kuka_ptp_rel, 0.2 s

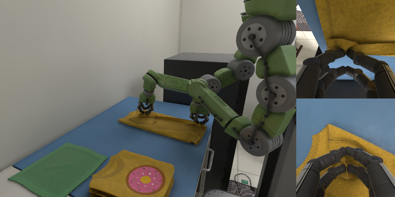R joints -27 13 37 54 117 115 -40, 626 -53 47, 33 -31 -89, -88 -44 -17, 0, tips 18 -4 147, 18 5 147, -18 9 144, -18 -7 145. L joints -36 -28 27 117 165 119 0, 292 -72 42, -3 -51 -86, 100 -5 0, 0, tips 18 8 145, 18 -8 144, -18 -5 144, -18 5 144. Torso joints 693. Base. Camera 182 823 488, 40 -85 -35, -90 -43 -1

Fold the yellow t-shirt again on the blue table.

R: PTP_REL {A1 -0.01, A2 0.25, A3 -0.23, A4 -0.34, A5 0.00, A6 -0.21, A7 -0.05}
L: PTP_REL {A1 0.00, A2 0.93, A3 -1.55, A4 0.95, A5 -0.24, A6 0.45, A7 -0.11}
